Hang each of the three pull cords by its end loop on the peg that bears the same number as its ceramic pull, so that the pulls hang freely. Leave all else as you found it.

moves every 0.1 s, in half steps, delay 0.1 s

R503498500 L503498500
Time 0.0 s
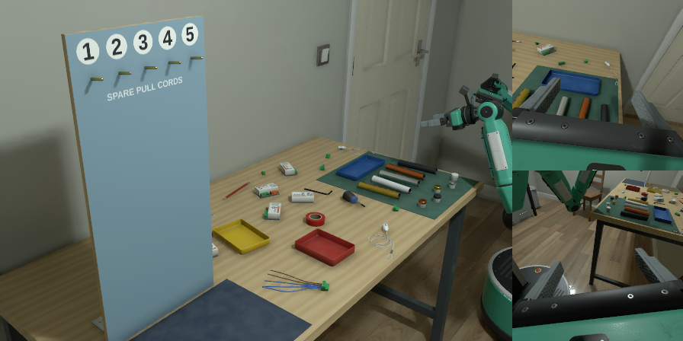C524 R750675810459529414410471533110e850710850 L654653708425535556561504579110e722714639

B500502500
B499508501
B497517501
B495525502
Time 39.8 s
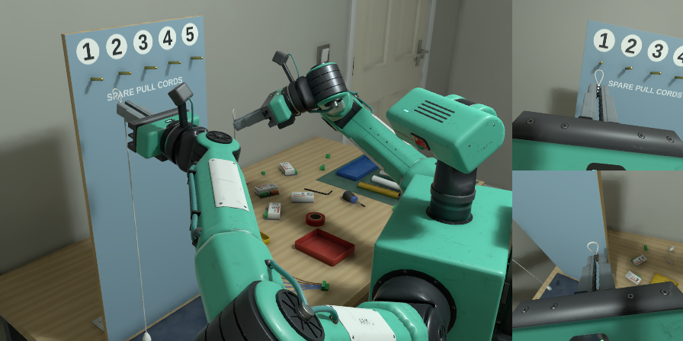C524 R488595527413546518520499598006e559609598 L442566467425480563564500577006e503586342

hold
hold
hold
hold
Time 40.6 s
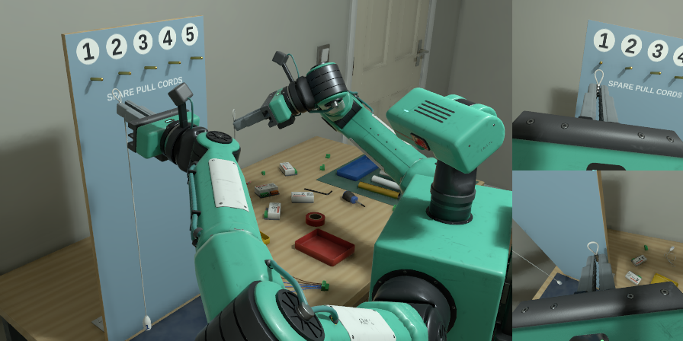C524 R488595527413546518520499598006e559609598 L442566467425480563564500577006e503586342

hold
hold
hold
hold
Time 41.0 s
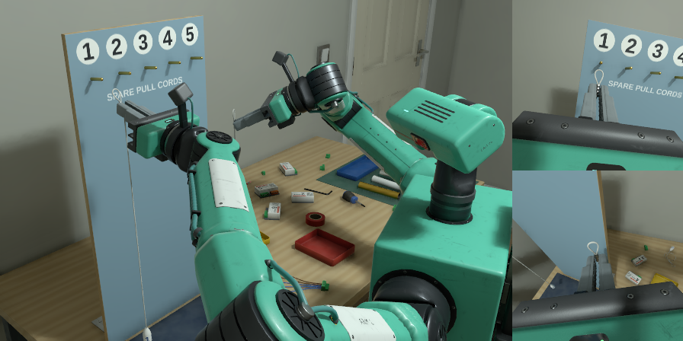C524 R488595527413546518520499598006e559609598 L442566467425480563564500577006e503586342

hold
hold
hold
hold
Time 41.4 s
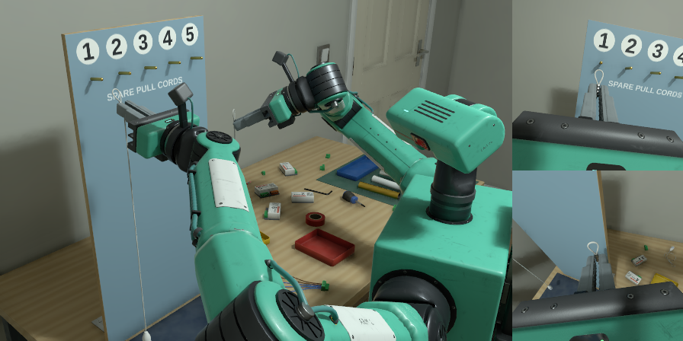C524 R488595527413546518520499598006e559609598 L442566467425480563564500577006e503586342

hold
hold
hold
hold
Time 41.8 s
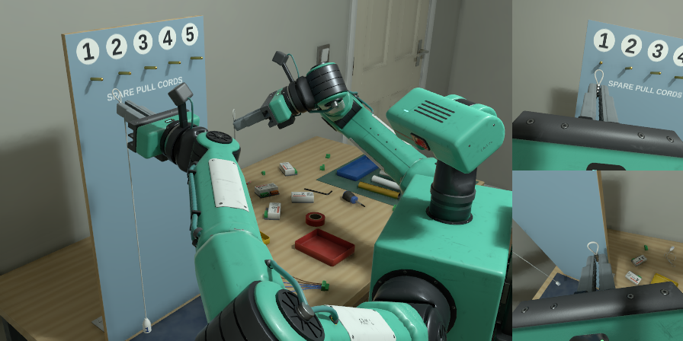C524 R488595527413546518520499598006e559609598 L442566467425480563564500577006e503586342

hold
hold
hold
hold
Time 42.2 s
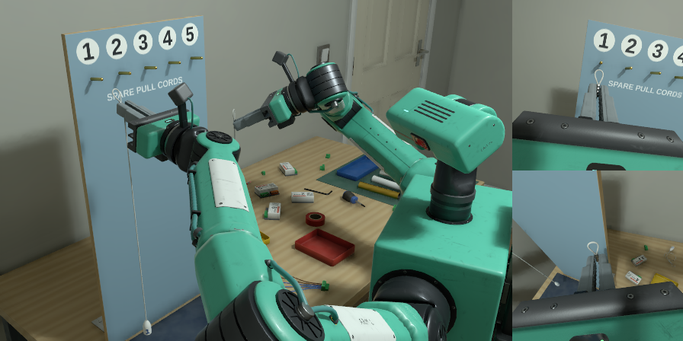C524 R488595527413546518520499598006e559609598 L442566467425480563564500577006e503586342

hold
hold
hold
hold
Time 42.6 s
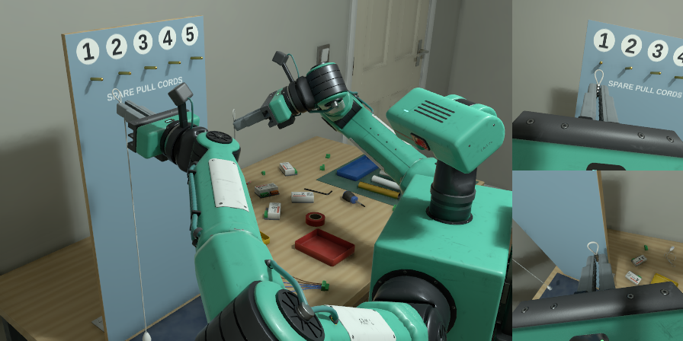C524 R488595527413546518520499598006e559609598 L442566467425480563564500577006e503586342

hold
hold
hold
hold
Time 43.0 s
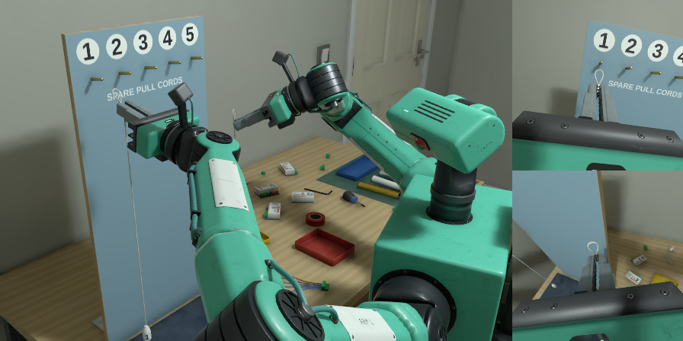C524 R488595527413546518520499598006e559609598 L442566467425480563564500577006e503586342

hold
hold
hold
hold
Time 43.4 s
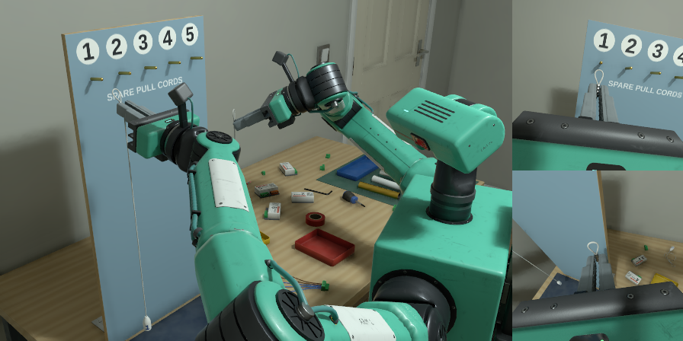C524 R488595527413546518520499598006e559609598 L442566467425480563564500577006e503586342

hold
hold
hold
hold
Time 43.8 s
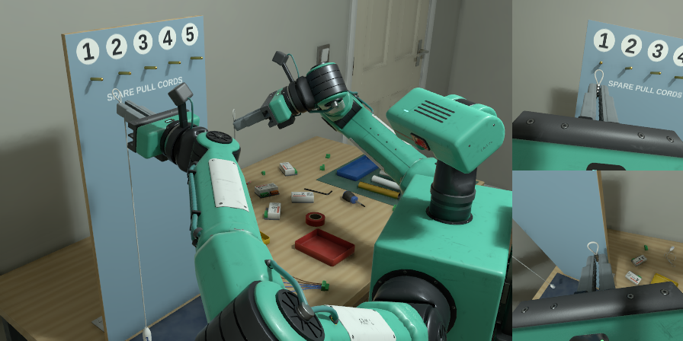C524 R488595527413546518520499598006e559609598 L442566467425480563564500577006e503586342

hold
hold
L500496503
L497494508
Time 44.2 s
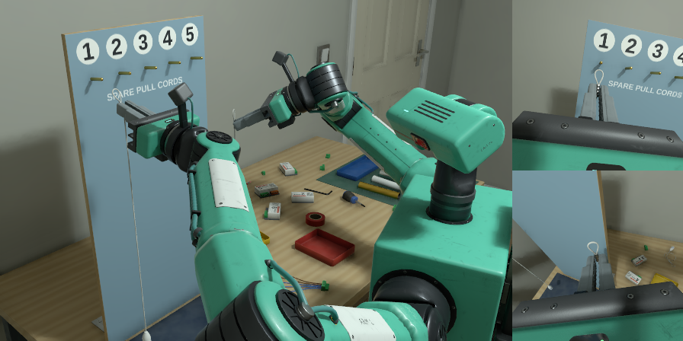C524 R488595527413546518520499598006e559609598 L442566467425480563564500577006e503586342

L493490512
L491488516
L488488516
L488488516
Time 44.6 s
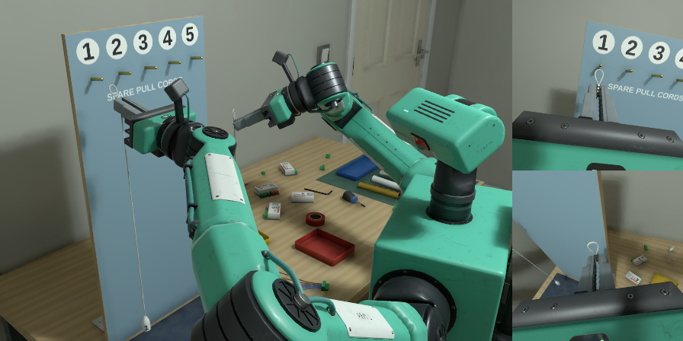C524 R488595527413546518520499598006e559609598 L440565469425480563564500577006e501583345

L488486516
L488486516
L488490516
L486494515
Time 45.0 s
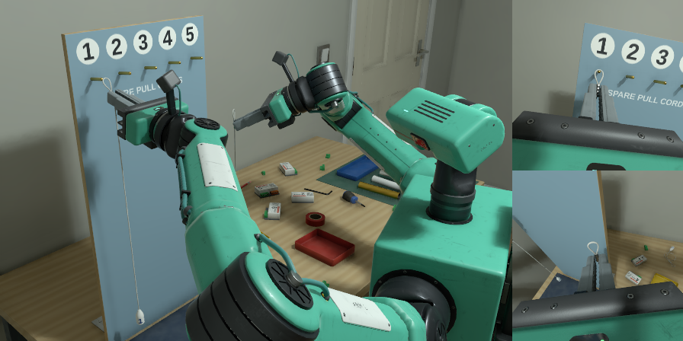C524 R488595527413546518520499598006e559609598 L436562473425480563564500577006e500581349

L488498513
L488500513
L488500513
L489500514
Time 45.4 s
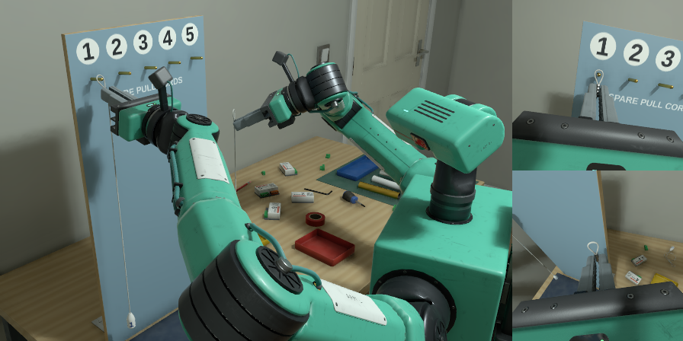C524 R488595527413546518520499598006e559609598 L433563476425480563564500577006e498580352

L492500511
L495498506
L500498503
hold
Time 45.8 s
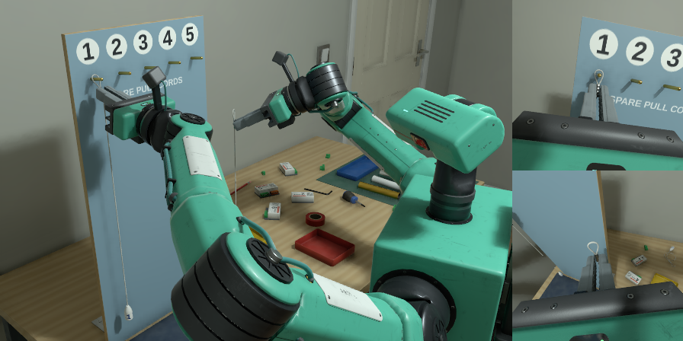C524 R488595527413546518520499598006e559609598 L431563478425480563564500577006e496580354

hold
hold
hold
hold
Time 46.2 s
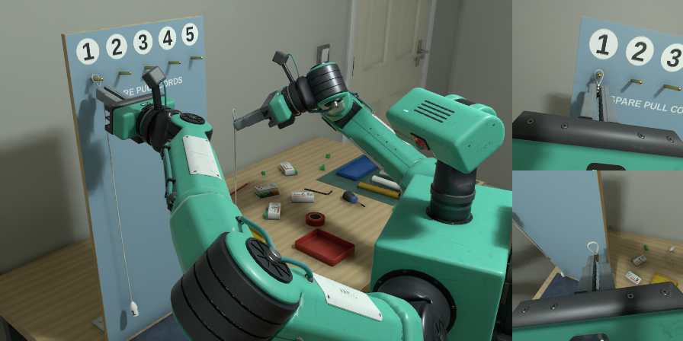C524 R488595527413546518520499598006e559609598 L431563478425480563564500577006e496580354

hold
L504498498
hold
hold
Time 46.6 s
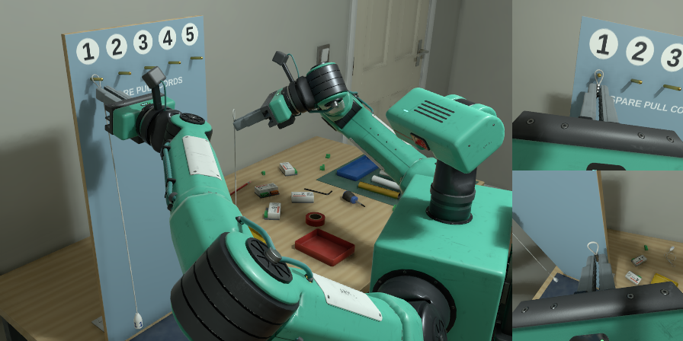C524 R488595527413546518520499598006e559609598 L431563477425480563564500577006e496580353

hold
hold
hold
hold
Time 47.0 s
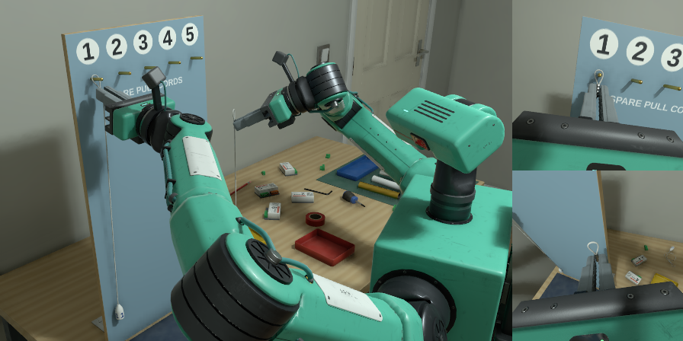C524 R488595527413546518520499598006e559609598 L431563477425480563564500577006e496580353

hold
hold
hold
hold
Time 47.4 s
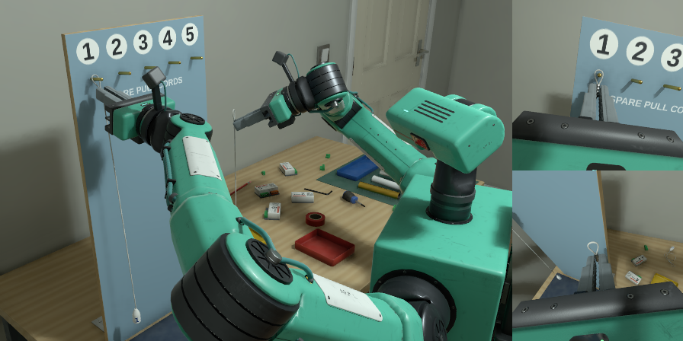C524 R488595527413546518520499598006e559609598 L431563477425480563564500577006e496580353

hold
hold
hold
hold
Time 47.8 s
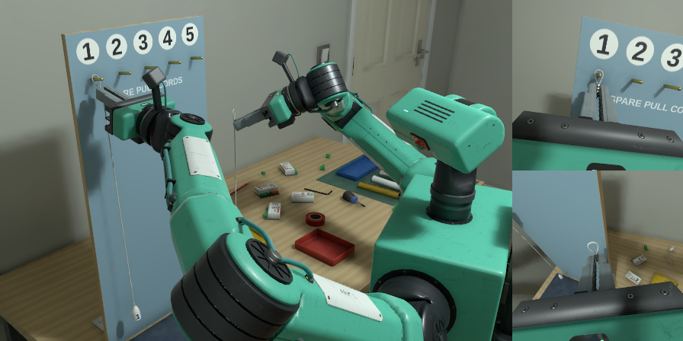C524 R488595527413546518520499598006e559609598 L431563477425480563564500577006e496580353

hold
hold
hold
hold
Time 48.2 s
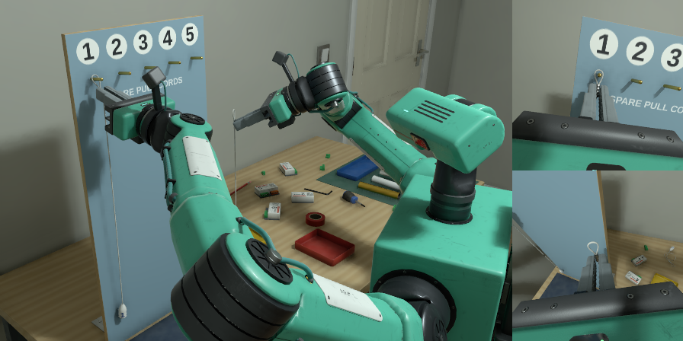C524 R488595527413546518520499598006e559609598 L431563477425480563564500577006e496580353

hold
hold
hold
hold
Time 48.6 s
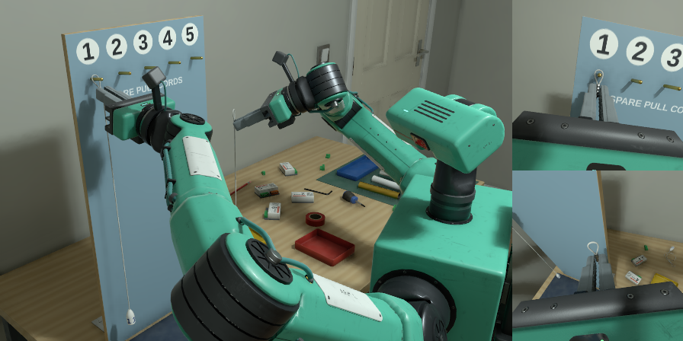C524 R488595527413546518520499598006e559609598 L431563477425480563564500577006e496580353

hold
hold
hold
hold
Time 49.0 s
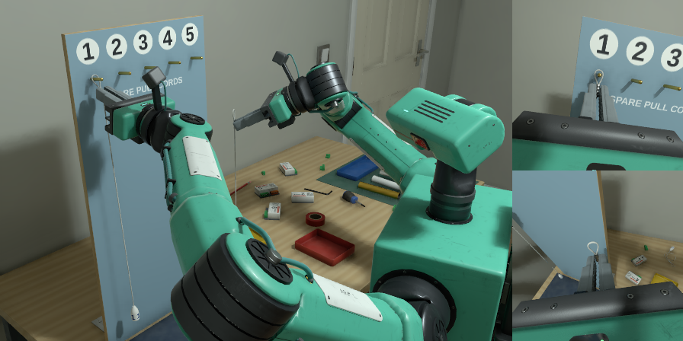C524 R488595527413546518520499598006e559609598 L431563477425480563564500577006e496580353

hold
hold
hold
hold
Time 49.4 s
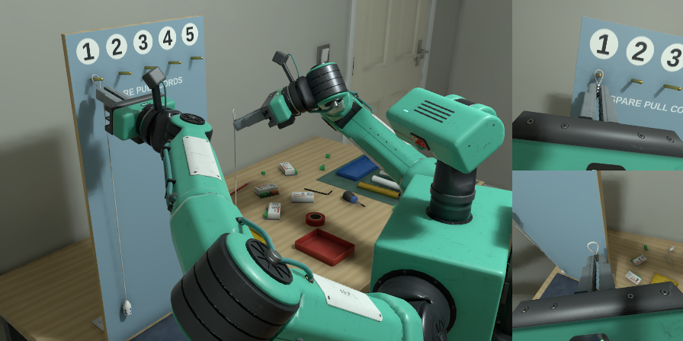C524 R488595527413546518520499598006e559609598 L431563477425480563564500577006e496580353

hold
hold
hold
hold
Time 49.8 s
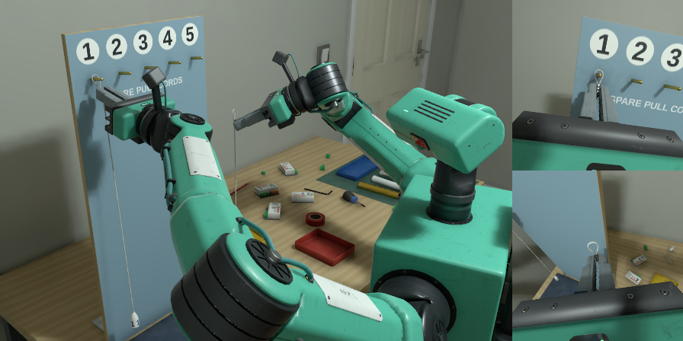C524 R488595527413546518520499598006e559609598 L431563477425480563564500577006e496580353

hold
L504498501
L504500501
L504502501500500500516
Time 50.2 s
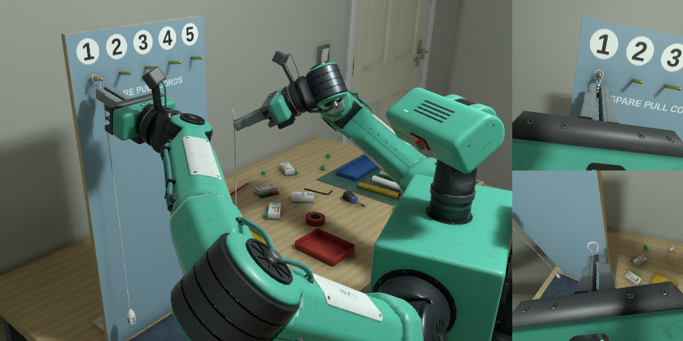C524 R488595527413546518520499598006e559609598 L431563477425480563564500577006e496580353

L503502500
hold
hold
hold
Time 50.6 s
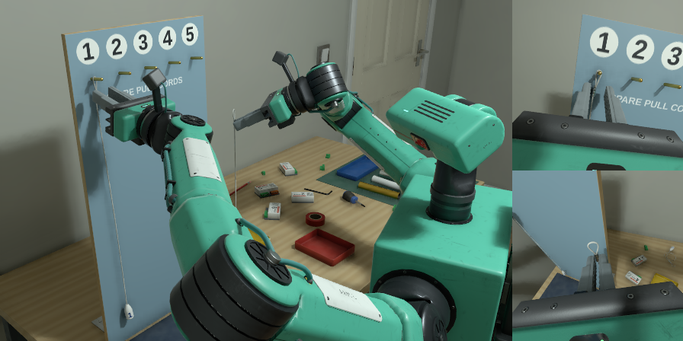C524 R488595527413546518520499598006e559609598 L431564477425480563564500577022e496580353

hold
R492492487500502500500 L517502488
R481484471499506502500 L531508468e515514469
R469470452500514503500e473438450 L537524440500502500500e522536444
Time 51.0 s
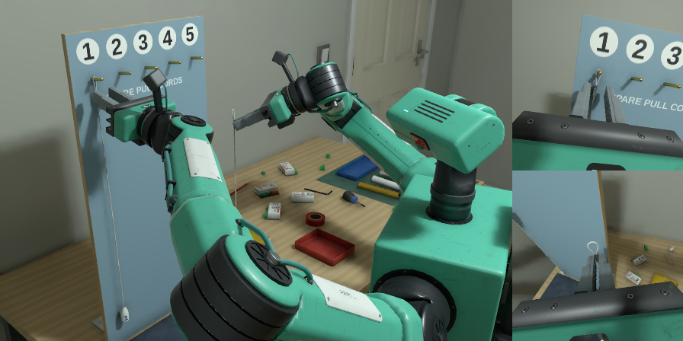C524 R487594525413547519521500598006e556606595 L433564476425480563564500577022e498581350

R458456442500520503500e480404430 L536542425500504500500
R452446437500522503500e482396417 L524558418500506500500
R452446440500522503500e488400409 L510564423498506499500
R455450447500522503500e489412407 L502554444497506500500
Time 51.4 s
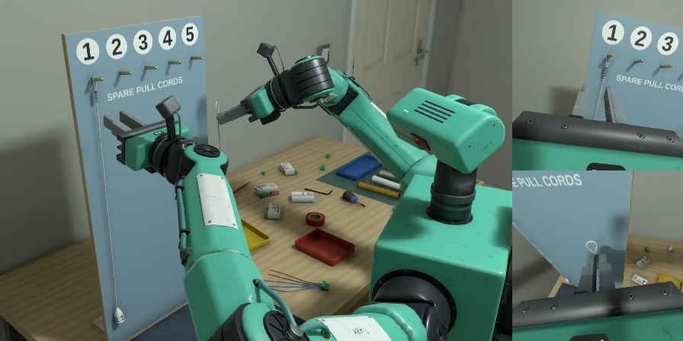C524 R478585513416545531535500594006e552585578 L439574460426480565566500575022e502599333

R459450452500522503500e493422405 L501538466
R461452456500520503500e487440406 L501518486498502499500
R463452455500520503500e481456404
R463452453500520503500e487454396 L504498501
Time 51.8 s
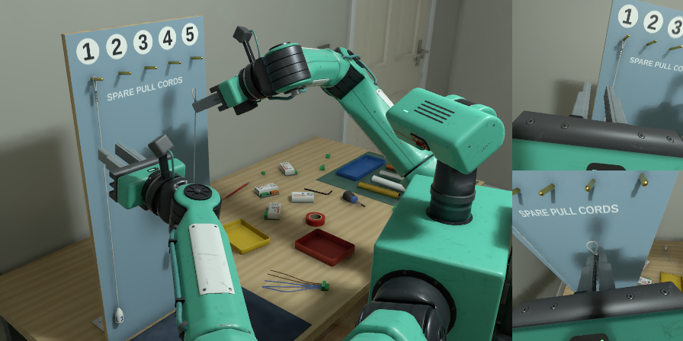C524 R468575502422544544549500587006e549572558 L438582453428481567568500573022e503607329

R463452453500520503500e491458391
R471458459500516503500e489474407
R480470470502512501500
R490482490
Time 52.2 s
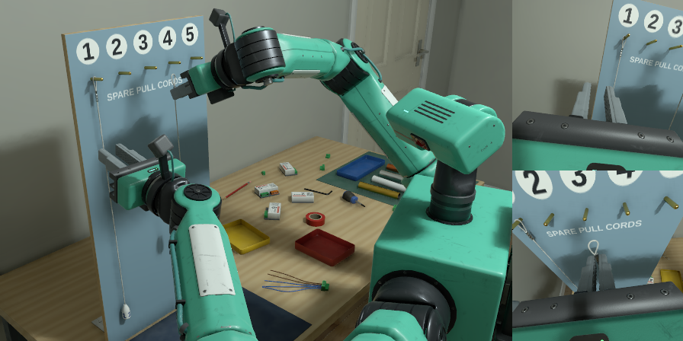C524 R460566493428544554560500580006e548566538 L438582453428481567568500573022e503607329

R500492500
hold
hold
hold
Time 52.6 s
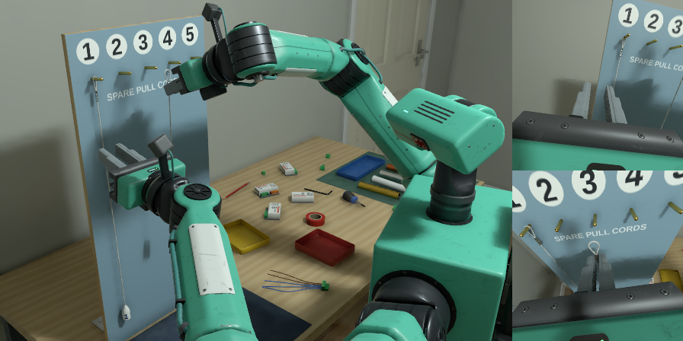C524 R459565492429543555561500579006e548565537 L438582453428482567568500573022e503607329

hold
hold
hold
hold
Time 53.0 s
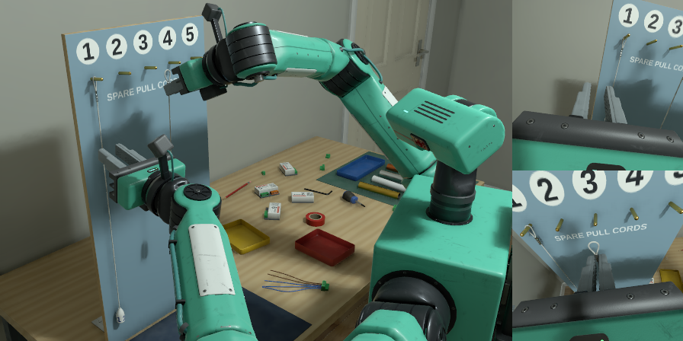C524 R459565492429543555561500579006e548565537 L438582453428482567568500573022e503607329

hold
hold
hold
hold
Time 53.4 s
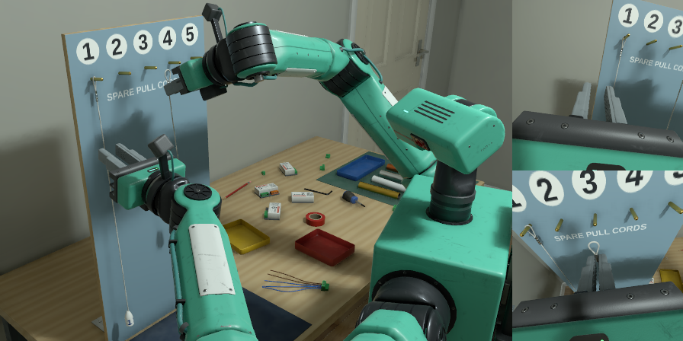C524 R459565492429543555561500579006e548565537 L438582453428482567568500573022e503607329

hold
hold
hold
hold
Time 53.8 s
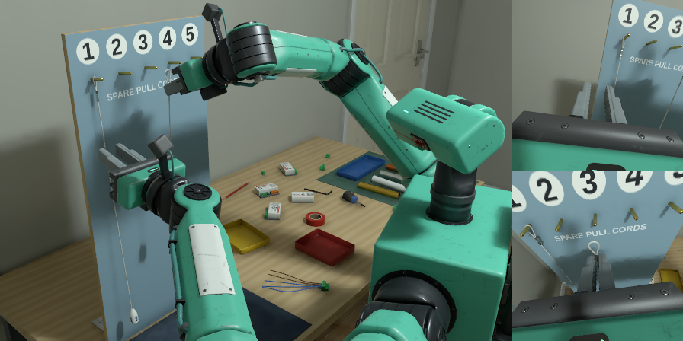C524 R459565492429543555561500579006e548565537 L438582453428482567568500573022e503607329

hold
hold
hold
hold
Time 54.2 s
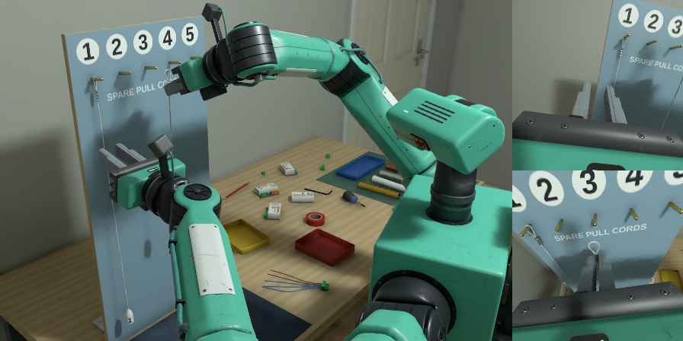C524 R459565492429543555561500579006e548565537 L438582453428482567568500573022e503607329

hold
hold
hold
hold
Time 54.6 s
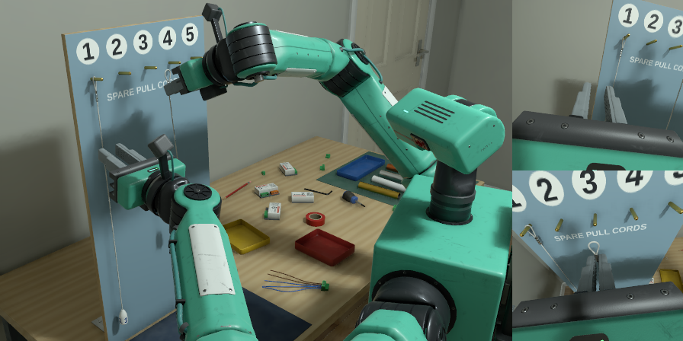C524 R459565492429543555561500579006e548565537 L438582453428482567568500573022e503607329

hold
hold
hold
hold
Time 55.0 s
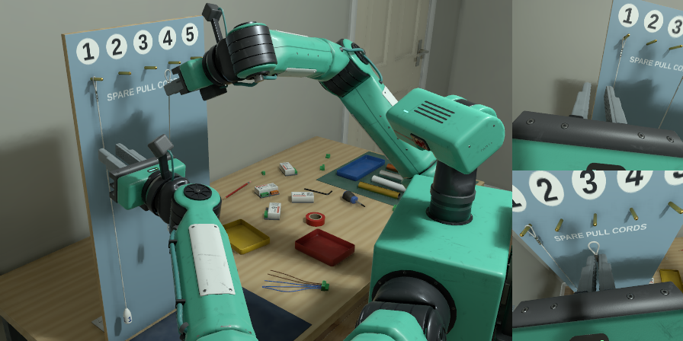C524 R459565492429543555561500579006e548565537 L438582453428482567568500573022e503607329

hold
hold
hold
hold
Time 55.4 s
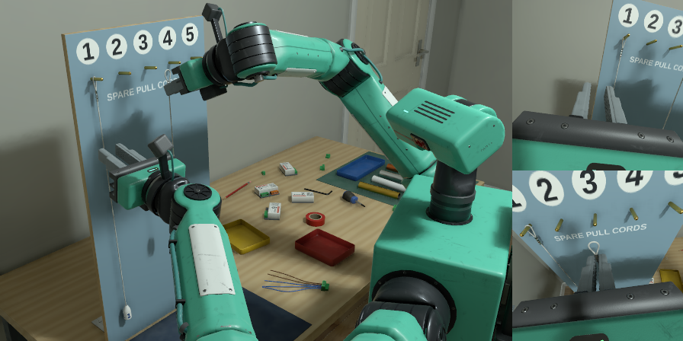C524 R459565492429543555561500579006e548565537 L438582453428482567568500573022e503607329

hold
hold
hold
hold
